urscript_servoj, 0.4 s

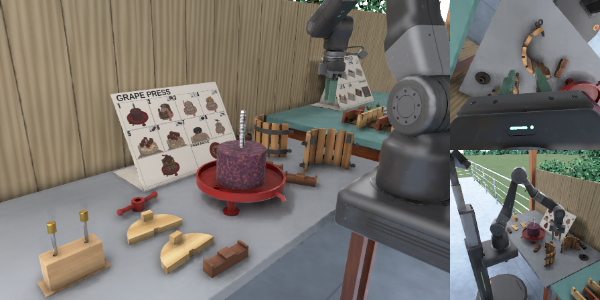R joints 30 32 92 0 57 -72, 424 -283 239, -1 0 -100, -68 74 1, 40. Torso joints 491. Base. Camera -105 741 440, 67 -67 -34, -70 -71 2
servoj([0.5182, 0.5541, 1.6021, -0.0018, 0.9907, -1.2620])
rq_move(162)
set_torso([0.491])
set_base([0.000, 0.000, 0.0000])

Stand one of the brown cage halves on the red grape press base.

servoj([0.4954, 0.6933, 1.6529, -0.0038, 0.7960, -1.4289])
set_base([0.000, 0.000, 0.0001])
